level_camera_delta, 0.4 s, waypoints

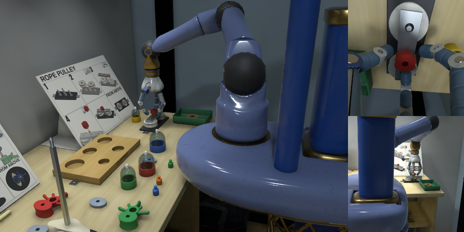R -97 433 1178, 0 100 1, -74 -1 67, 42, tips 0 -28 147, 25 15 147, -25 15 147. Base. Camera 494, -1 36 93, 100 3 0

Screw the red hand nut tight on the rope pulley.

R500500500500395499501t500500500i500500500m500500500
